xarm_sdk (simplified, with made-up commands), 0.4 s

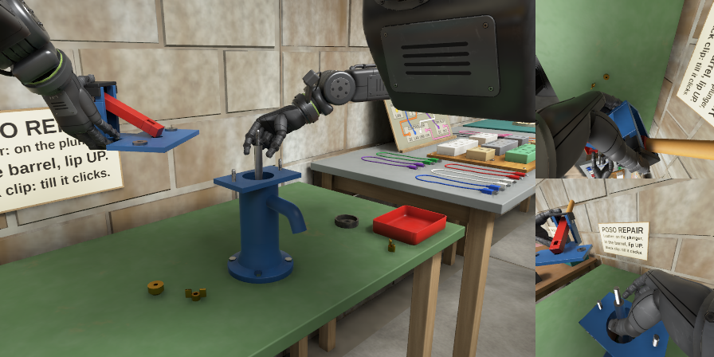R 478 50 250, -28 65 -71, 92 39 0, 26, tips 13 13 105, 13 65 106, 6 38 58, -8 35 52, -18 33 47. L 517 333 347, 75 -66 -7, 11 1 99, 81, tips 13 10 103, 19 -95 102, 4 -94 105, -9 -96 100, -24 -82 89. Base. Camera -193 462 414, 81 -52 -27, -55 -84 -2
right.set_servo_cartesian([478.5, 49.6, 249.5, -179.9, -44.8, 113.1])
right.set_gripper_position(274)
right.move_thumb(12.8, 13.0, 104.5)
right.move_index(12.7, 65.4, 105.6)
right.move_middle(5.5, 37.7, 57.8)
right.move_ring(-8.5, 34.8, 51.8)
right.move_little(-18.0, 32.8, 47.5)
left.set_servo_cartesian([517.3, 333.1, 346.5, 94.2, 4.6, 48.8])
left.set_gripper_position(850)
left.move_thumb(13.2, 9.9, 103.0)
left.move_index(18.8, -95.0, 101.8)
left.move_middle(3.7, -93.8, 105.2)
left.move_ring(-9.4, -96.3, 100.0)
left.move_little(-23.9, -82.2, 88.8)
base.move(0.0, 0.0, 0.0)

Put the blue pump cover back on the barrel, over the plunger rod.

right.set_servo_cartesian([480.9, 41.7, 251.7, -179.9, -44.8, 113.1])
right.set_gripper_position(279)
right.move_thumb(12.5, 12.6, 104.5)
right.move_index(12.7, 65.8, 105.6)
right.move_middle(5.5, 37.0, 62.4)
right.move_ring(-8.5, 33.8, 55.2)
right.move_little(-17.3, 32.9, 49.4)
left.set_servo_cartesian([516.0, 332.3, 350.0, 93.9, 5.9, 48.8])
left.set_gripper_position(813)
left.move_thumb(16.5, -33.1, 102.9)
left.move_index(16.1, -47.6, 106.0)
left.move_middle(4.3, -61.9, 104.9)
left.move_ring(-9.7, -73.7, 104.8)
base.move(0.1, -0.2, 0.0)
